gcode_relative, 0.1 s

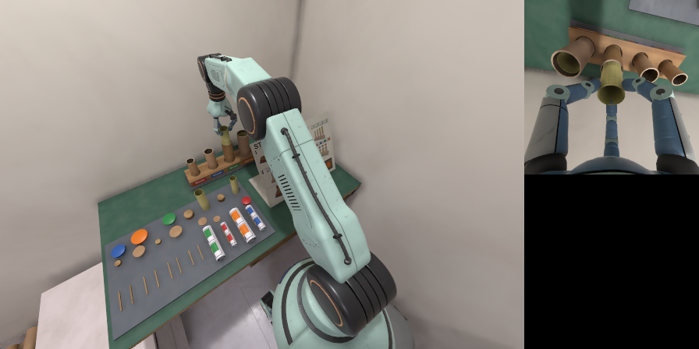R 662 -48 233, 9 -1 -100, 34 94 2, 35, tips 0 -26 146, 22 13 146, -22 12 145. Base. Camera 34 167 700, 53 -35 -77, -56 -83 0

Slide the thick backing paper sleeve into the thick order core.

G91 G1 X0.4 Y-0.3 Z-14.8 A0.0 B0.0 C0.0 S19.6
M100 (index) 0.1 -1.1 0.0
M100 (middle) 0.0 -1.0 0.0
